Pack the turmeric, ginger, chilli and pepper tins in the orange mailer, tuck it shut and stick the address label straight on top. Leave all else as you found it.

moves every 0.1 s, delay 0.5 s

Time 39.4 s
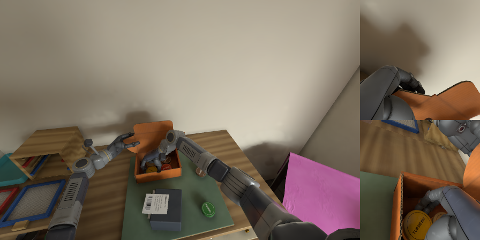C534 R461653362495598480403500523048t516515624i524578625m507578625r490543556l478541551e544606314 L444617381596501527527493404040t515481624i521426625m504426625r488425622l473423609e418626266

R501493499t500498500i500502500m501502500 Lt500496500i500505500m500505500r500505500l500505500
R500480499t500497500i500503500m500503500e502490506 Lt500496500i500505500m500505500r500505500l500505500
R500466499t500496500i500504500m500504500 Li500505500m500505500r500505500l500505500
R501458499500501500500i500504500m500504500r500498504l500500503 Lt500496500i500505500m500505500r500505500l500505500
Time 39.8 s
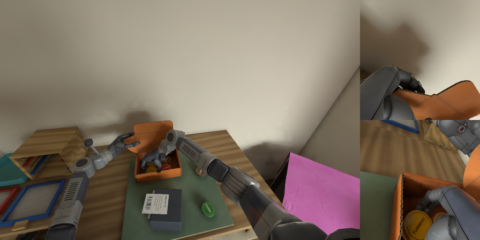C534 R461653362495598480403500523048t516515624i524578625m507578625r490543556l478541551e544606314 L444618381596500527527493404038t515480624i521427625m504426625r488426622l472424609e418626266

R502456499501503500500m500503500r500499503l500499503 Lt500496500i500505500m500505500r500505500l500505500
R506453501503508501500r500498507l501498506 Lt500496500i500505500m500505500r500505500l500505500
R509451502505515501500r500499504l500499504e519489505 Lt500496500i500506500m500505500r500505500l500505500
R512451503507520502500t499500500e522489504 Lt500496500i500506500m500505500r500505500l500505500
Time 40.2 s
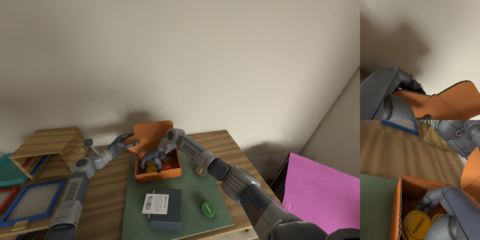C534 R461649362495598480403500523053t516512624i524580625m507580625r490543556l478541551e545604315 L444618381596501527527493404026t515474624i521434625m504433625r488433622l472431609e418626266

R513450504508522502500i499500500r500500502l500500502e520488503 Lt500496500i500506500m500505500r500505500l500506500
R513449504508523502500r500500502e515485504 Lt500495500i500506500m500505500r500506500l500506500
R512450504509524502500r500500502e510482506 Lt500495500m500505500r500506500l501500500
R508454507509523502500r500500502l501500501 Lt500497500m500504500
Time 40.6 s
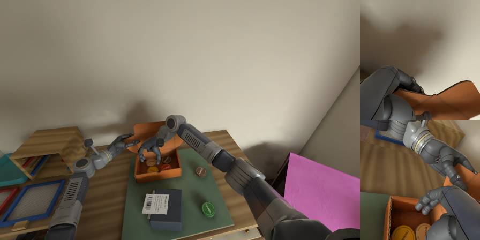C534 R461633362494598482404499526060t516509624i524584625m507584625r490541559l478541554e549599318 L444618381596500527527493404016t515470624i521439626m504439625r488438622l472437609e419626266

R502459511508522502500r500500502 Lt500493498i500505498m500501499r500503499l501502499
R489469518507521502500 Lt501485494i499509496m500502497r501504498l500501499
R478480525507520502500 Lt502478491i499511495m500504497r501505498
R470488530508519502500 Lt502480492l500501500
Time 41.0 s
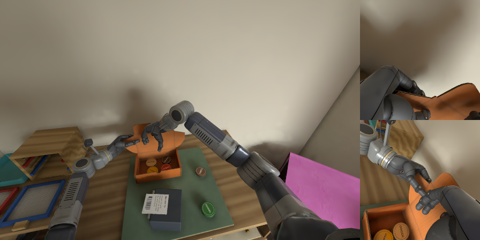C534 R467608365487599498419491557060t515509624i524584625m507584625r490540564l478540558e558593320 L443618381596501527527493404004t515465624i521447626m504446625r488445622l472444610e418626266

R465492533508519502500e456481503 Lt502480492i499512495m500505498l500499500
R464494535507519502500e450477500
R466497533506517501500 Ll500500501
R476506523503512500500 Ll500499500
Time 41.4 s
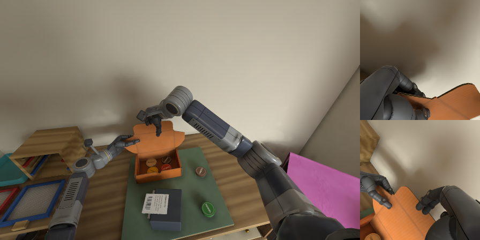C534 R467590372486598515443480580060t515509624i523584625m507584625r490540566l479540559e555584324 L443617381596501527527493404000t515463624i521450625m504448625r487447622l473445609e418626266

R487516512498507500500
R496524504494503499500 Ll500501500
R501525498493501499500 Ll500500501
R503517490
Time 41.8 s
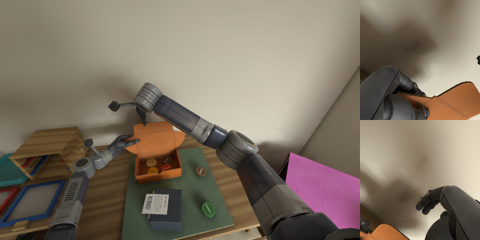C534 R453586387490595529469470590060t515509624i523584625m507584625r490540566l479540559e536575325 L444618381596501527527493404000t515463624i522450625m504448624r488448622l473444609e418626266

R504508484 Ll500501500
R505504483
R505505483499500500500t501497500 Li498509496m501503499l500502499
R504508484t501495500
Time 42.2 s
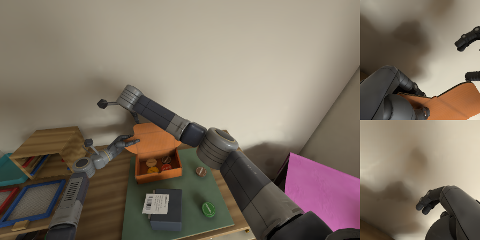C534 R445591394494596528480472594060t515509624i523584625m507584625r490540566l479540559e523572322 L444618381596501527527493404000t515463624i522451625m504449624r488448622l473444609e419626266

R503510485e508508500 Lt504477491i498507497m501502499
R503513486501500500500t501493500e508507501 Lm500502499
R503517488502500500500e507511500
R503520491506500500500t501489500
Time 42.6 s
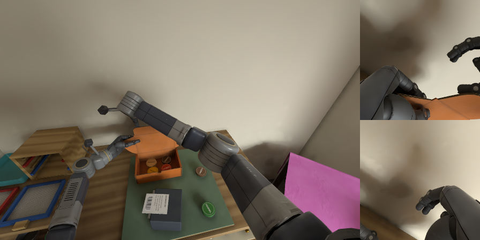C534 R446596389495597524481475595057t515513624i523584625m507584625r490540566l479540559e525576323 L444618381596501527527493404000t515464624i522453625m504449624r488448622l472444610e419626266

R502522493509500501500t500487500 Lr501505497
R501520495510500502500t500486500
R501514497508499502500t500485500
R501505500502500500500 Lr500504498
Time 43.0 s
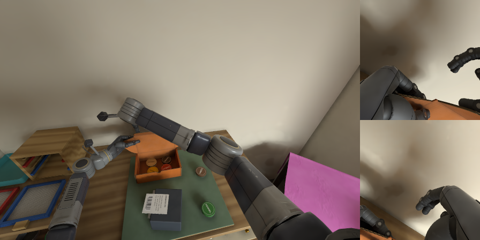C534 R448599383494597524481475595054t515515624i523584625m507584625r490540566l479540559e528579323 L444618381596501527527493404000t515465624i521453625m505449624r487448622l472445609e418626266

R501496502495500498500 Li499509496
R500487504491500498500t499498500
R500479506489500498500t499501500
R499471509493500498500t499504500 L501499498
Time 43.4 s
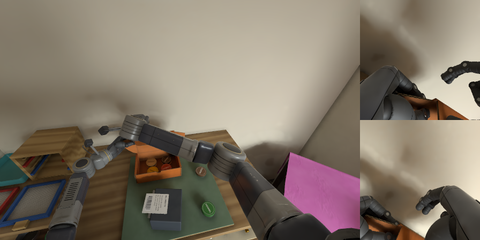C534 R448605381493593535481464591059t515511624i523584625m507584625r490540566l479540559e532586323 L444618381596501527527493404000t515464624i521452625m504449625r488447622l472444609e418626267

R498468511t500506500
R499478507500500500500t500506500
Rt500505500
Rt500504500
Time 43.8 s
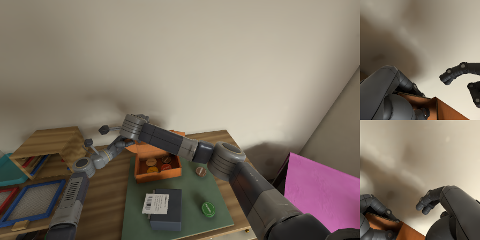C534 R448604381494595530481469593069t516500624i523584625m507584625r490540566l479540559e531584322 L444617382596500527527493404000t515463624i521451625m504448625r487447622l472445609e418626266

hold
hold
R501499499
L502499499
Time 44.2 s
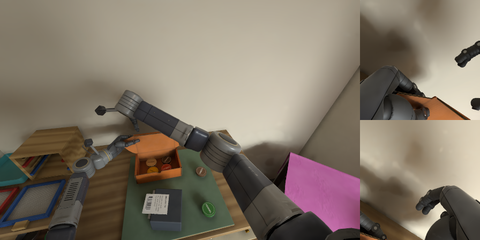C534 R447593385496597523480476595064t515506624i523584625m507584625r490540566l479540559e526576323 L444617381596500527527493404000t515463624i521451625m504448625r487447622l472445609e419626266

hold
hold
R524503500497500508500t500503500i500498500m499497500e529511505 Lt503483494
R547506502494500516500t500511500i500489500m499489500e557527505 Lt501493498i500504499m500501500r500502499
R558506505493499520500t500512500i500488500m500488500e562534499 Lt500501500i500499500m500499500r500499500l500499500
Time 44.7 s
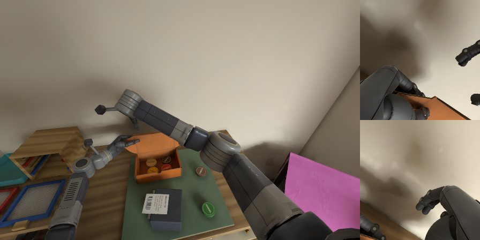C534 R447593385496597524480476595060t515509624i523584625m507584625r490540566l479540559e526576323 L444617381596500527527493404000t515463624i521451625m504448625r487447622l472445609e419626266

R557504507493499521500t500503500i500496500m500496500e556534491 L503499499t500502500i500498500m500498500r500498500l500498500
R554502508492500521500t500506499i500498499m500498499r500500499e548531486 Lt500502500i500493501m500497500r500497500l500496500
R553501509492500521500t500501500i500497500m500496500r500499500e541529483 Lt500503499i500492501m500495500r500496500l500495500
R552502511492499521500t500503500r500500501e534528480 Lt500509499i500483500m500488500r501491499l499489500
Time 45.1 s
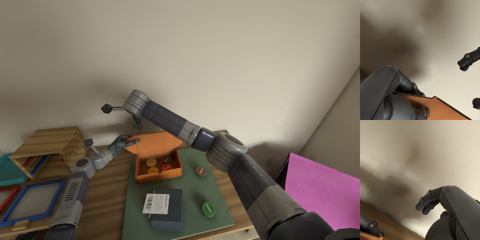C534 R451594385491597522481477595059t515510624i523583625m507584625r490540566l479540559e532577324 L444617381596500527527493404000t515463624i521450625m504448625r487448622l472445609e419626266

R551505511492499521500t500502500r500500501e527525479 Lt500510500i500483500m500488500r501491499l499489500
R546513509492500520500t500508499i500497499m500497499r500501499e520526478 L498499497500498500500t500505501i500487500r500490500l500491500
R540523507493500519500t500501501i500499500m500501500r500500499e513527477 L494499494500497502500i500495499
R533534506494500518500t500503500i500497500m500498500 L489499494499497510500
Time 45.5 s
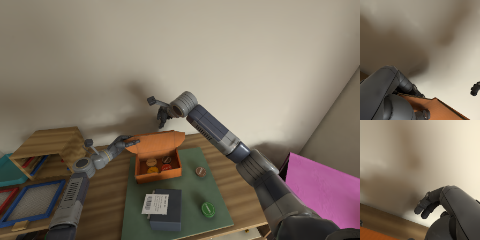C534 R476596389458590510488484598039t515520624i523574625m506574625r490540566l479540559e556592321 L444618381596501527527493404004t515466624i521449626m504446625r487445622l473443609e418626266

R527541504494500517500t500498501i500501501m500501501 L485498495497498518500m500499500e482493497
R520541502494500515500 L483498495496498521500
R512534501496500512500m500501500 L483498496495498522500
R497519498498500507500 L485498496495499522500
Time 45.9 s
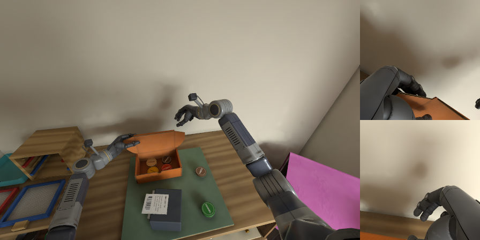C534 R496599393431573500491492599029t515525623i523569625m506569625r490540566l479540559e569604311 L443617381596501529529493404027t515475624i520432626m504434625r487434621l472431609e418626265

R483505495 L486498496496499521500
R478499494 L492498497498499513500
R479499494 L497499498
R488500496
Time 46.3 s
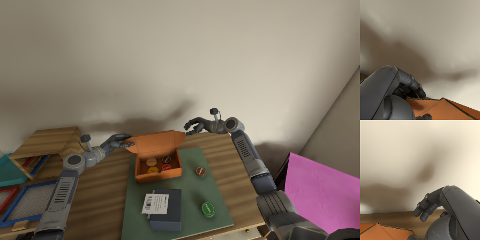C534 R507616395416553494492499600031t515524625i523570626m506570626r490540566l479540559e570616301 L436618379591528531534496406026t515474625i520433625m504432625r487432621l472430609e412625263

hold
hold
L501499499
hold
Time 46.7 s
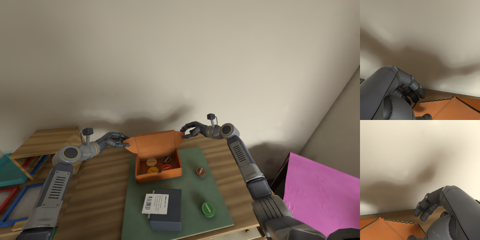C534 R500619394414550493492500600032t515524625i523570626m506570625r490540566l479540559e567619299 L431619378581550531536500407026t515474625i520433625m504432625r487432621l472430609e407621264

hold
R500498499
hold
hold
R500499498
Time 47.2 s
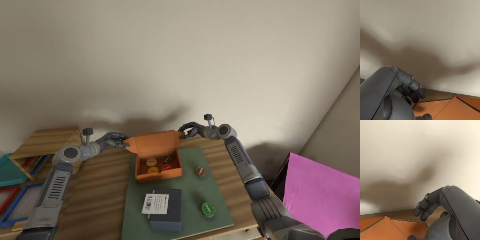C534 R498619393414550493492500600032t515524625i523570626m506570625r490540566l479540559e566620299 L431619378581550531536500407026t515474625i520433625m504432625r487432621l472430609e407621264

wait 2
Rt500506500i500493500m500495500 Lt500494500i501504500m500505500r500505500l500505500
hold
Rt500506500i500493500m500495500 Lt500494500i500504500m500505500r500505500l500505500
Rt500505500i500493500m500495500 Lt500495500i500504500m500505500r500505500l500505500
Rt500505500i500493500m500495500 Lt500495500i500504500m500505500r500505500l500504500
Rt500505500i500493500m500495500 Lt500495500i500505500m500505500r500505500l500504500
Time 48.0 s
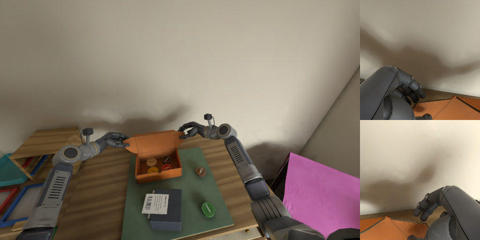C534 R498619393414550493492500600032t515524625i523570626m506570625r490540566l479540559e566620299 L431619378581550531536500407026t515474625i520433625m504432625r487432621l472430609e407621264

Rt500505500i500493500m500495500 Lt500495500i500505500m500505500r500505500l500504500
Rt500505500i500493499m500495500 Lt500495500i500505500m500505500r500505500l500504500
Rt500505500m500495500 Lt500494500i500505500m500505500r500505500l500504500
Rt500506500m500494500 Lt500500499i500505500m500505500r501500500l500504500
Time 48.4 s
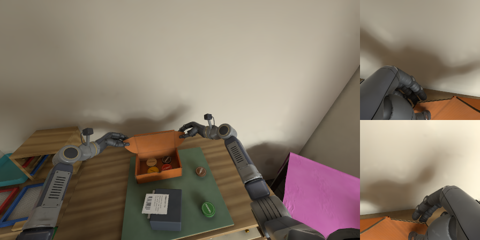C534 R498619393414550493492500600017t515530625i523562626m506564625r490540566l479540559e566620299 L431619378581550531536500407014t515467625i521438625m504439625r487438622l472436609e407621264

Rt500502499m500497499 Lt500495499i500501500m500501500r501502499l500506500
Rt500506498i499496499 Lt501491497i500502499m500501499l500505500
Rt501510496i498494498m500498498r500500498l500500498 Lt501486496i499503498m500502498
Rt501513495i498492497m499496497r500500497 Lt501485495i499504498m500503498
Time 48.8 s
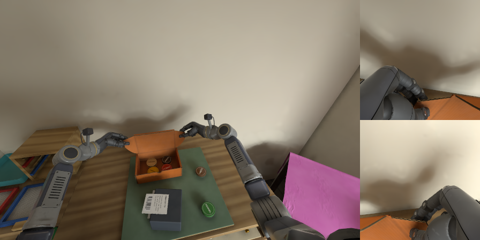C534 R498619393414550493492500600004t515536625i524553626m506557626r490540566l479540559e566620299 L431619378581550531536500407003t515462625i521444625m504445625r487444622l472441609e407621264

R501500496500505500500t501512496r500500497l501500497 L501500497500496500500
R503500491500514500500i498491497m500495498r500500497 L503500492499487500500i500505498m501504498
R503500486500520500500r500500497l501501498 L506500488499480500500r500503499
R502500484500522500500m500495498r500500497l500500498 L508500488500478500500
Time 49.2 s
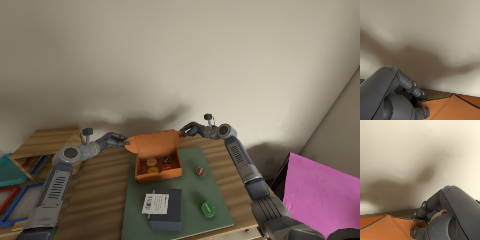C534 R498619393414550493492500600000t515538625i524552626m506554625r490540566l479540559e566620299 L431619378581550531536500407000t515462625i521447625m504446626r488445622l472447609e407621264

R500500485500523500500 L509500489500478500500
R497500486500523500500r500501497l500500498 L509500489500478500500
R494500485500522500500 L511500489500477500500t502487496i500503499r501506498
R491500484500522500500e481510484 L514500489500477500500
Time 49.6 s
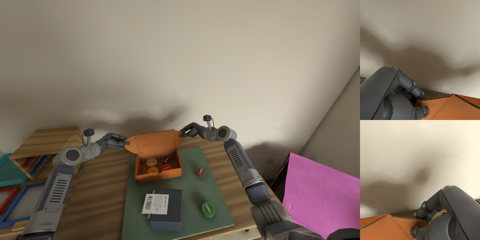C534 R498619392414550502502500600000t516539624i524552626m506554625r490540562l479540556e566623295 L432619377578550538544500410000t515460625i521447625m504446626r487444622l472449609e408624261

R488501483500521501500m499494497r500501498l500501498 L516501489501478500500
R485502483501520501500 L518501490501479499500
R483503484501518500500 L520502491501482499500t501489496i499507498m500505498
R481504485501515500500r499502499l500501499 L521503493501484500500
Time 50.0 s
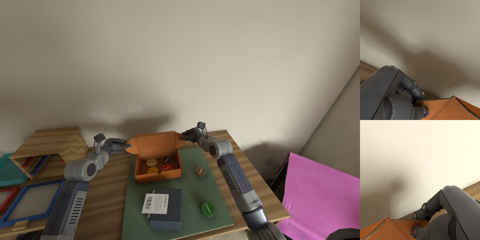C534 R499619388419550531536500593000t515539624i524551626m507555625r490540559l479540554e560632283 L434619373561551561571500429000t514460625i521447625m504445626r487443623l472449609e419632254

R480505486501512500500 L521505494501487500500t500490496i499507497
R480507487501510500500 L521507494502490500500
R485510486502506500500m500498499 L518510491502494500500
R490514485502501500500 L514514488502499500500
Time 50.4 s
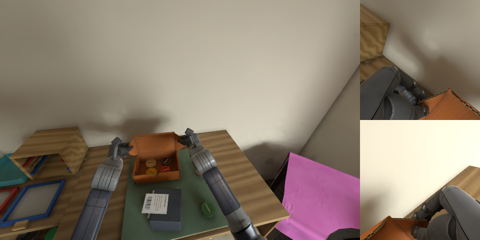C534 R497619382433549556565500576000t515540624i524552626m506554625r490541557l478541551e551635277 L438619370537550578590501457000t516459625i522444626m504445626r488447621l472449609e429636252

R494517484502497500500 L510517486502503500500
R496520485502495500500 L507519486502505500500
R500521489501494500500 L503519487502506500500t498491497
R504521492501492499500 L498518489502508501500
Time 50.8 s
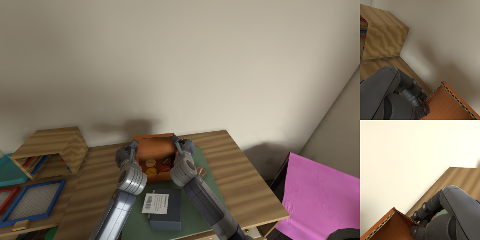C534 R492620377447547571580499560000t516539625i525554627m506552624r490543556l478542551e546636277 L444620367518547586598502478001t517458624i521441626m504444626r488449621l472449609e434636255

R504518495501493499500t499510497i496486495 L497514493501507501500
R503512498499496499500 L500508496500504500500i499513496m500506497
L502505499i499513496
Rt495512496m500498500
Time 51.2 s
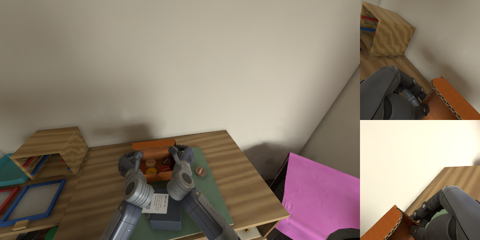C534 R493625371448542574581497559000t517540624i526556627m506554625r490543556l478542551e547638268 L447626362517544588598504479002t516458624i521439627m504444626r488449621l472449609e436638246

Lt497491497i499510497
hold
Rt494512496
Lt496491497i499512496
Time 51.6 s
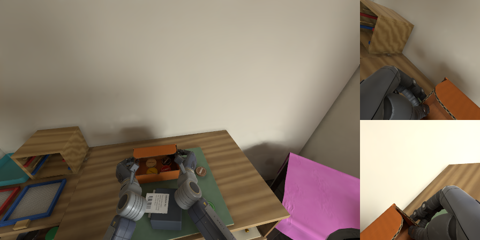C534 R495629369443540572576494564002t520538625i526556627m506553625r490543556l478542551e550640259 L446630359523541588596506473001t517458624i521441626m504445626r488449621l472449609e439640237

hold
hold
Rt493512496m500499499 Li500510497m501506497
hold
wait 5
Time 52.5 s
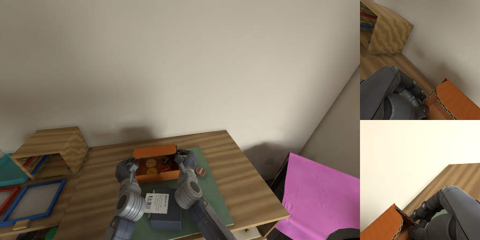C534 R495629369443540571576495564002t518538625i526556627m506554625r490543556l478542551e549640259 L445630358523541588596506473001t516459625i521442626m504445626r488449621l472449609e439640236

hold
hold
hold
Li499511496
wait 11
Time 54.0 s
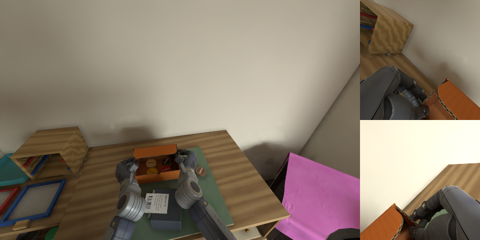C534 R495629369443540571577495564002t518538625i526556627m506554625r490543556l478542551e549640259 L445630358523541588596506473000t516459625i522442626m504445625r488449621l472449609e439640236

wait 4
Lt498491497m500505498
R498510499 Lt499496498i499505498m500502499
R498512499 L502504500t500501500i500499500m500499500
R498513499 L501504500t500502500i500498500m500498500r500498500l500498500
R498513500 L500503500t500503500i500497500m500497500r500496500l500496500
L499501499t500504500i500497500m500496500r500495500l500495500
R498509499 L499499497t500509500i500493499m500491500r500490500l499489500
L498497489t499516500i500485499m500485500r500485501l498483500
